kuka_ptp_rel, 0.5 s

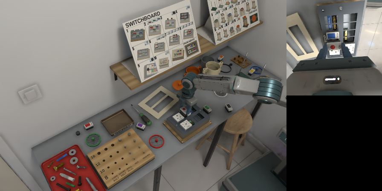R joints 31 65 -37 61 37 66 107, 509 -493 115, 0 1 -100, -12 99 1, 46. Torso joints 551. Base. Camera 1140 153 1182, -33 -59 -74, -87 49 0

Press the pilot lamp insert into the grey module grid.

PTP_REL {A1 0.36, A2 0.58, A3 0.12, A4 -0.69, A5 0.07, A6 0.03, A7 0.03}
GRIP(35.9)
